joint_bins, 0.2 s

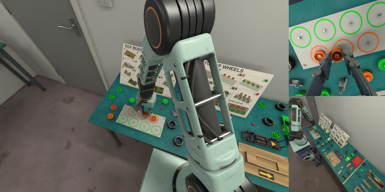R joints -46 42 -3 119 6 20 37, 329 278 64, -1 -1 -100, -1 100 -1, 32. Torso joints 402. Base. Camera -13 161 767, 53 20 -82, 35 -94 0

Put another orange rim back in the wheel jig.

122 133 127 121 129 130 133 44 128 128 128 128
